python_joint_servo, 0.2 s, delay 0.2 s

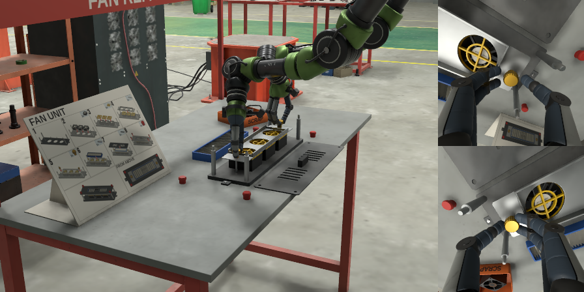R joints -12 27 53 -33 -102 -57, 581 -175 86, 1 1 -100, 36 93 1, 15, tips 0 -17 144, 12 15 145, -12 15 146. L joints -12 27 52 -33 -102 -55, 582 170 86, 1 0 -100, -39 92 -1, 33, tips 0 26 145, 12 -25 147, -12 -24 146. Torso joints 836. Base. Camera -133 1615 647, 45 -83 -32, -88 -47 -1
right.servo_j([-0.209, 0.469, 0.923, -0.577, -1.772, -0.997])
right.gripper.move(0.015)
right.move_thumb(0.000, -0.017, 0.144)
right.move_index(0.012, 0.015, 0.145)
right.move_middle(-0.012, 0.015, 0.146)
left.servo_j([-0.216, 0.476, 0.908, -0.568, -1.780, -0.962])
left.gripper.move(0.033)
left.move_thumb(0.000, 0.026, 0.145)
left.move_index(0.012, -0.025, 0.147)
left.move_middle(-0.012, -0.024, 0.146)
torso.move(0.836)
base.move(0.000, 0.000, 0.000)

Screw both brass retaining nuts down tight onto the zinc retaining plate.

right.servo_j([-0.114, 0.637, 0.636, -0.084, -1.966, -0.121])
right.gripper.move(0.000)
right.move_thumb(0.000, 0.005, 0.134)
right.move_index(0.012, -0.001, 0.138)
right.move_middle(-0.012, -0.002, 0.139)
left.servo_j([-0.113, 0.638, 0.631, -0.070, -1.960, -0.108])
left.move_thumb(0.000, 0.025, 0.145)
left.move_index(0.012, -0.024, 0.147)
